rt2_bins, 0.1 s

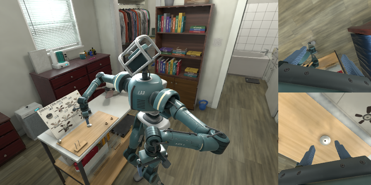R 344 -415 72, 0 -1 -100, -38 -92 1, 62. L 349 370 263, 1 0 -100, 93 -36 1, 110. Base. Camera 655 650 906, -57 -66 -49, -74 67 -4

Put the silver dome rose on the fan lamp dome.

0 127 128 123 128 128 128 112 128 128 128 128 128 128 0 128 128 128
